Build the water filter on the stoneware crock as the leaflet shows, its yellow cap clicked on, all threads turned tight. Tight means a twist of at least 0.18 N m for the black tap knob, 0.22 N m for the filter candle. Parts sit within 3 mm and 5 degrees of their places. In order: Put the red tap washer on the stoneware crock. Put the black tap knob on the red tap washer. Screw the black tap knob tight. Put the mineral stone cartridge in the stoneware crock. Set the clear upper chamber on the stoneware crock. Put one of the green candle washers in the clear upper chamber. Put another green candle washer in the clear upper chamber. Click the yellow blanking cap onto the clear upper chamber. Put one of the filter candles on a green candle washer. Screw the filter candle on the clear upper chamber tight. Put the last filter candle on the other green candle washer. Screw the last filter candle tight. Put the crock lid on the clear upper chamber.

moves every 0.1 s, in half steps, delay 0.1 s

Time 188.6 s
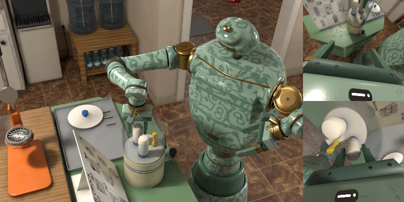C540 R493761514500600500400500500049e467727578 L582732474430567525534500594110e686726459

R500498500500500500460
R500498500500502500490
R500498500500524500490
R500498500500566500490
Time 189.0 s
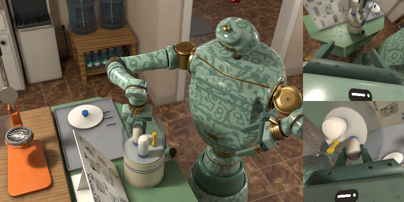C540 R493761514500600500400500503039e467727578 L582732474430567525534500594110e686726459

R498498501498594501500
R498498501498602501500
R496498501501602502500
R496498501501604502500
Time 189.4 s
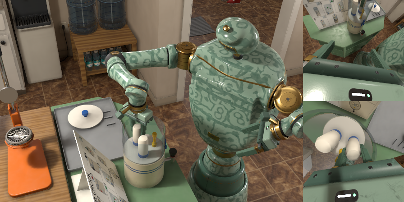C540 R494761513501600500425501566039e467721580 L582732474430566525534500594110e686726459

R496498501501604502500
R494498502501602502500
R494498502501604502500
R495498504501604502500
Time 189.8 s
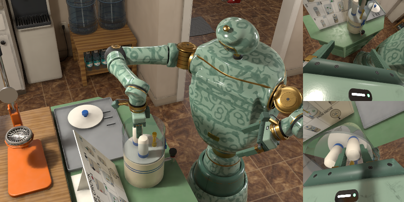C540 R494761513501600499494501600039e467714581 L582732474430566525534500594110e686726459

R495498504501602502500
R495498504501604502500
R495498504501604502500
R496498506503602501500
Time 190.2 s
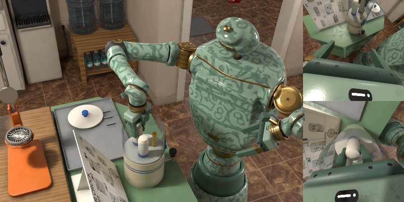C540 R494761513501600499567500574039e467707582 L582732473430566526534500594110e686726459

R496498506503602501500
R496498506501602502500
R498496505501604502500
R498496505502604499500
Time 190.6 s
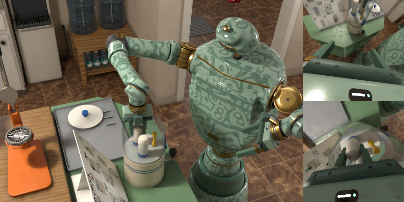C540 R494761513500600499600500505039e469701582 L582732474430566526534500594110e686726459

R498496505502602499500
R500496504500602500500
R500496504500594500500
R501496502500580500500
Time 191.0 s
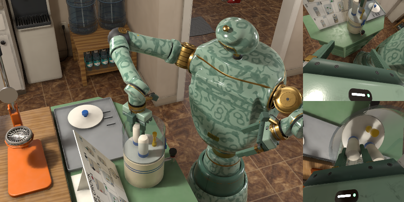C540 R493761513500600499574500433039e471694582 L582732474430566526534500594110e686726459

R501496502500564500500
R501496502500546500500
R500496500500530500500
hold
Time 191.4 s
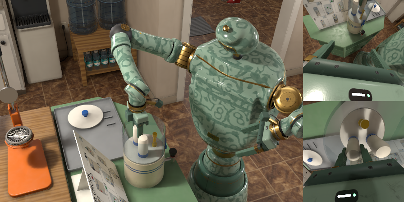C540 R493761514500600501540501408039e474689582 L582732474430567525534500594110e686726459

hold
R500494500498502501510
R500494500498502501509
hold
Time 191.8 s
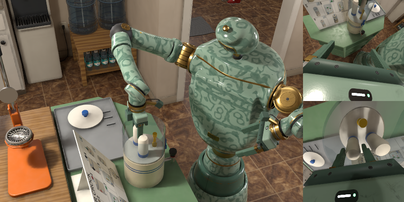C540 R493761513499600500537500407049e474689581 L582732474430567525534500594110e686726459

hold
hold
hold
R501500502
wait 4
R500502500
hold
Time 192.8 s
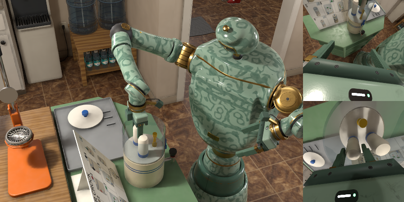C540 R493761514499600500536500407048e474689582 L582732474430567525534500594110e686726459

hold
R501500502
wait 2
R500476500
R500450500
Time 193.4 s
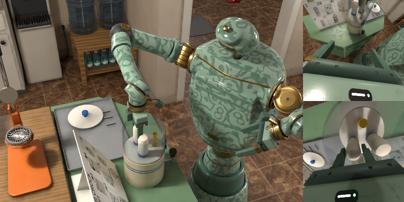C540 R493761514499600500536500407048e474689582 L582732474430567525534500594110e686726459

R503428501501490502500
R501414502500476504500
R497406503501458508500
R489412511503444514500
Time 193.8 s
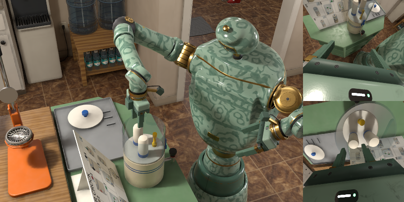C540 R493744514497600499548501412048e477682584 L582732474430566525534500594110e686726459

R476446526504434518500
R461486544506430517500
R450522559510432515500
R442542567513434517503
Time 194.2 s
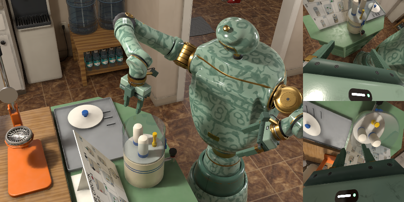C540 R486735521485599498584512447048e476682591 L582732474430566526534500594110e686726459

R442552569513436517500
R442558569515440516500
R442560569515444516500
R442560569517444517500
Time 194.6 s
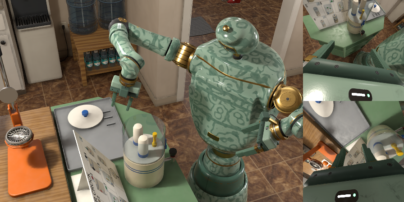C540 R473747535474597497596526494051e470696605 L582732474430566526534500594110e686726459

R443560570519444516500
R445560570519444516500
R445558570521446516500
R444558568523446515500
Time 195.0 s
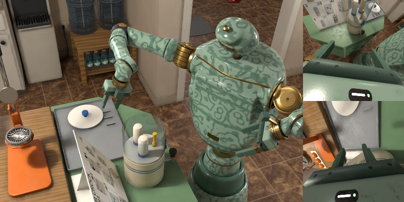C540 R462758548465594497588534533051e470711622 L582732474430566526534500594110e686726459

R444558568523446517500
R445558570525446516500
R445558570527448515500
R442558569528448517500
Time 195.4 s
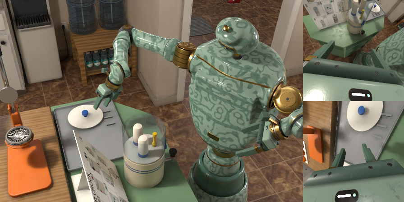C540 R448773565455589497558532575051e477721638 L582732474430566526534500594110e686726459

R442558569528448517500
R445558570530450517503e544520548
R445558570532450516500e538520539
R445554565532452516500e533514532
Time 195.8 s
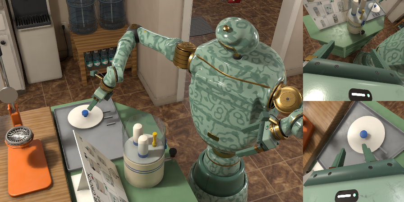C540 R435786580445583496520518596054e486726649 L582732474430567525534500594110e686726459

R456546555526462514500
R470532539519472510500
R486516520508486505500
R496504506503496501500
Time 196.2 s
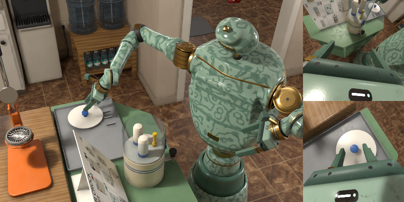C540 R426794590439579496493500600054e491728654 L582732474430566525534500594110e686726459

hold
hold
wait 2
R498522494
R496542491498500501500
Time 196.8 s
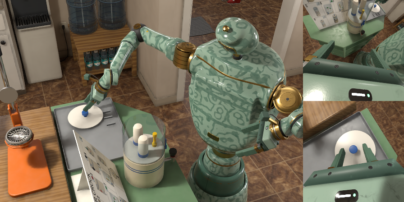C540 R426794590439579495492500600054e491728655 L582732474430567525534500594110e686726459

R492546495
R490540497
R493528498
R496518500501500502500
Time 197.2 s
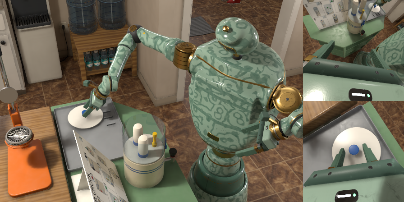C540 R424804589439579495493501600054e486727650 L582732474430567525534500594110e686726459

hold
R500502500
hold
R500500500500500500460
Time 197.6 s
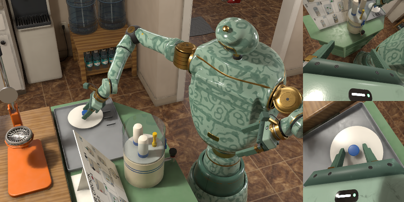C540 R424807589438578495493501600054e485727648 L582732474430567525534500594110e686726459

R500500500500500500460
R501498502500500500461
hold
hold
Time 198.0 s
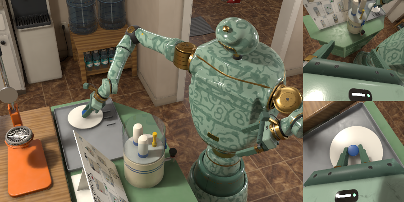C540 R424807589438578495493500600030e485727648 L582732474430567525534500594110e686726459

hold
R501478497
R507456491499496498500
R523440470500488496500
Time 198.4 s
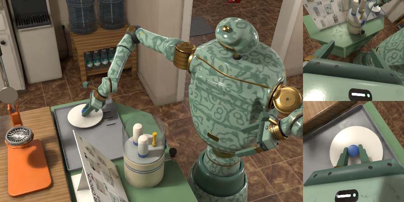C540 R424803588439579495492501600030e486727649 L582732474430567525534500594110e686726459

R536432448502480495500
R543430437502476493500
R544432434502474493500
R544432436502474495500
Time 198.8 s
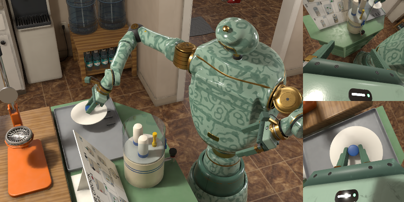C540 R432789577443581487477500597030e488726651 L582732474430567525534500594110e686726459

R544430436500474496500
R546430434500472496500
R546430434500472496500
R546430434499472496500
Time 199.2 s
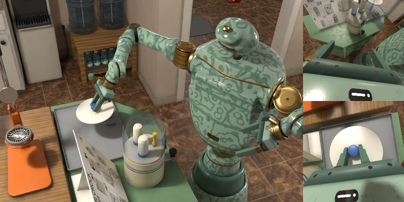C540 R442774564450583477457499590030e485725648 L582732474430567525534500594110e686726459

R546430434497474499500
R546428434497474499500
R546428434497472499500
R546430436497472499500
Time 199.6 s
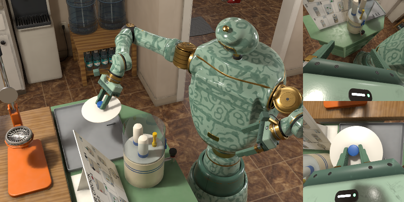C540 R452758550457584466440501580030e479722642 L582732474430567525534500594110e686726459

R546430436496474501500
R546428436496472501500e477468451
R546430436496472501500e481460449
R547434433493470505500e483462449
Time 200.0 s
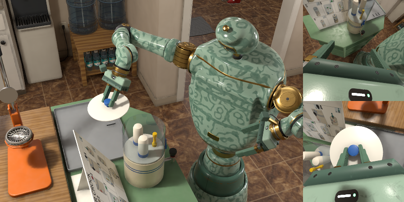C540 R463743536464583457424502565030e473716631 L582732474430567525534500594110e686726459

R548444435493468505500e485472454
R537474450493472505500
R523504470493478505500
R510510488495488504500
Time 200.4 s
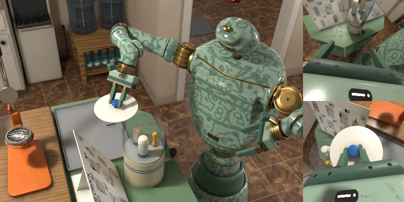C540 R472735523472580446412501547030e470710621 L582732474430567525534500594110e686726459

R502504499498496501500
hold
hold
R527502481
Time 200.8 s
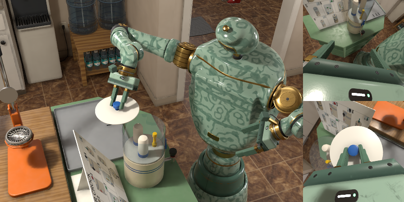C540 R473736522474579444410501544030e470711622 L582732474430567525534500594110e686726459

R556504462
R570504452501500502500
R574504453501500502500
R574506453
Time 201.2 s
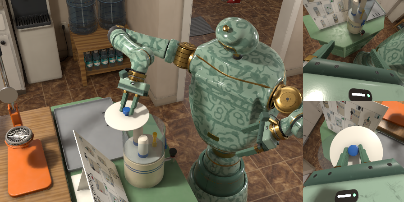C540 R484737514473579445410500544030e468707611 L582732474430567525534500594110e686726459

R569506457
R554510467500500500500
R535514478
R518510491
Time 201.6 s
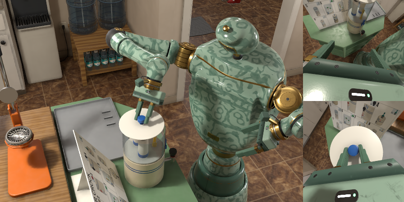C540 R498740506472579445410499544030e468701594 L582732474430567525534500594110e686726459

hold
hold
hold
R500500500
R500504500501500502500
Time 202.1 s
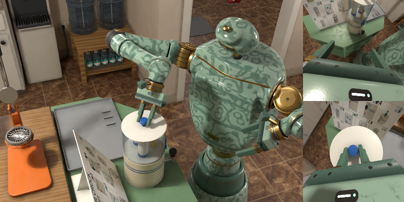C540 R499741505473579445410500544030e468701592 L582732474430567525534500594110e686726459

R500508500e500496500
R500510500
R501508502
R501508502
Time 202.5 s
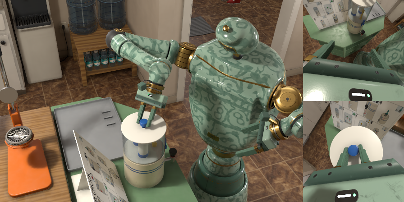C540 R499742505472579445410499544030e468701591 L582732474430567525534500594110e686726459

R501506502
R501506502
R501506502
hold
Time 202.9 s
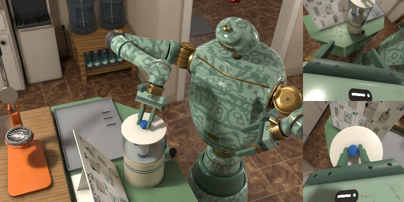C540 R499744505472579445410499544030e468702591 L582732474430567525534500594110e686726459

R500498500
hold
hold
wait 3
R501500502500500500519
